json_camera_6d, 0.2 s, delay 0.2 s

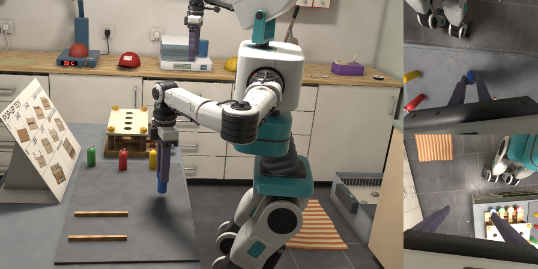R -34 -333 1996, -7 94 35, -12 34 -93, 128. L -117 124 1415, -6 93 35, 34 35 -87, 27. Base. Camera 693, 7 -94 -35
{"right": {"position": [-0.034, -0.333, 1.996], "rotation": [0.991, 0.103, -0.091, -0.121, 0.338, -0.934], "gripper": 0.128}, "left": {"position": [-0.117, 0.124, 1.415], "rotation": [0.938, -0.063, 0.340, 0.340, 0.351, -0.873], "gripper": 0.027}, "base": [0.000, 0.000, 0.000]}

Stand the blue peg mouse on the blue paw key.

{"right": {"position": [-0.033, -0.333, 1.997], "rotation": [0.990, 0.104, -0.091, -0.121, 0.336, -0.934], "gripper": 0.128}, "left": {"position": [-0.117, 0.123, 1.416], "rotation": [0.941, -0.053, 0.335, 0.332, 0.347, -0.877], "gripper": 0.000}, "base": [0.000, 0.000, -0.169]}
